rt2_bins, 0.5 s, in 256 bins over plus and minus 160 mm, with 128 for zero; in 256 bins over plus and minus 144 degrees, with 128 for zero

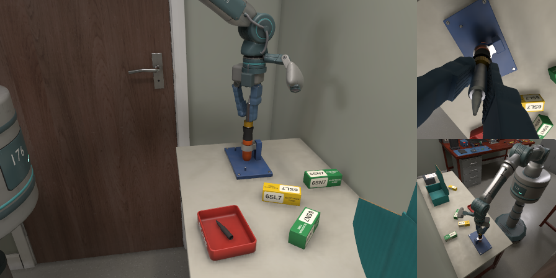R 754 126 162, 0 1 -100, 65 -76 0, 16. Camera 422 -656 478, 22 88 -42, 97 -25 -1

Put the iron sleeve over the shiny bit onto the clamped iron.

0 127 127 128 128 128 116 255
